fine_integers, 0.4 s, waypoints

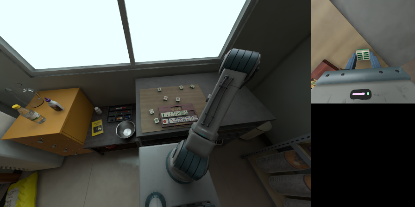R 437 -351 35, 0 1 -100, -59 -81 -1, 39. Base. Camera -3 142 734, 61 -7 -79, -11 -99 0
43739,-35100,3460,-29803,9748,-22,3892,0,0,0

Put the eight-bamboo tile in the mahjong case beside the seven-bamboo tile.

43709,-35007,5255,-29781,9814,-25,2902,-5,0,-2
